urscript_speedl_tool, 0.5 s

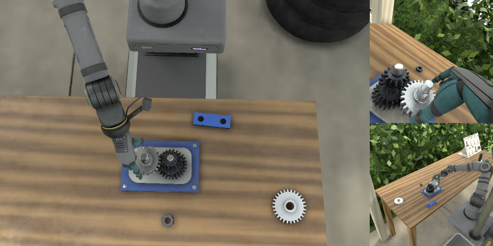R -112 934 184, 29 96 -1, -3 0 -100, 55, tips 13 -7 104, 13 85 105, 5 37 61. Base. Camera 1035, 0 96 28, 100 0 0

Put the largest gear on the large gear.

speedl(in_tool([0.173, 0.038, -0.033, 0.04, -0.13, -0.16]), a=5)
rq_move(65)
set_thumb([0.000, -0.005, -0.003])
set_index([0.000, 0.007, -0.001])
set_middle([0.000, 0.000, 0.000])
set_base([0.000, 0.000, 0.000])
